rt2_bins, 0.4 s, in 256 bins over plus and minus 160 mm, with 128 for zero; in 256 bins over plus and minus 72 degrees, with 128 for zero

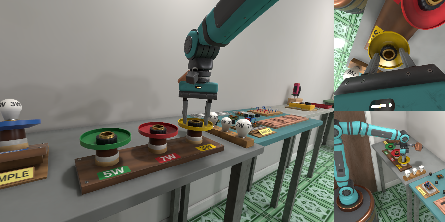R 622 -103 843, -1 0 -100, 64 77 -1, 54. Camera 226 237 978, 84 -50 -21, -50 -87 5

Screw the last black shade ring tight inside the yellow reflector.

0 128 128 128 128 129 212 129
